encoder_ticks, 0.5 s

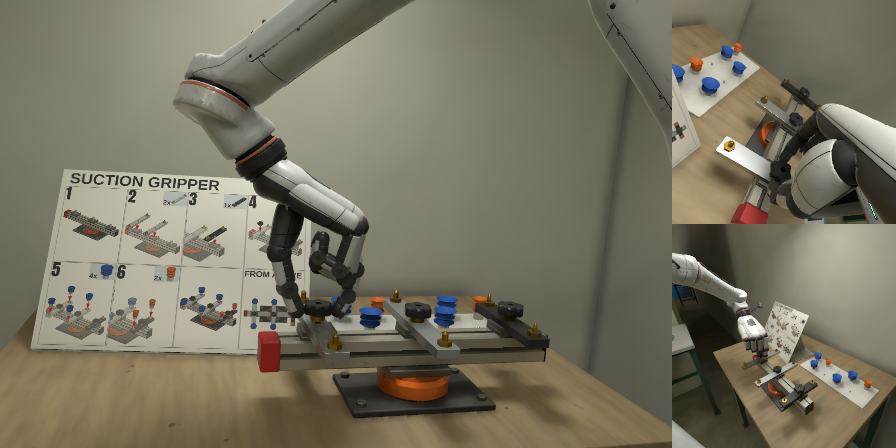R joints -18 28 91 -61 108 105, 573 53 134, -1 0 -100, -41 -91 1, 19, tips 21 40 176, 22 96 178, 9 64 89, -14 60 80, -31 59 72. Torso joints 535. Base. Camera -34 497 363, 78 -60 -16, -60 -80 6
1839,2368,3080,1359,3276,3244,19,21,40,176,22,96,178,9,64,89,-14,60,80,-31,59,72,535,0,0,2048

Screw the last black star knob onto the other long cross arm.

1840,2409,3018,1345,3302,3219,21,21,38,176,21,97,178,9,64,89,-14,60,80,-31,59,72,535,0,0,2048
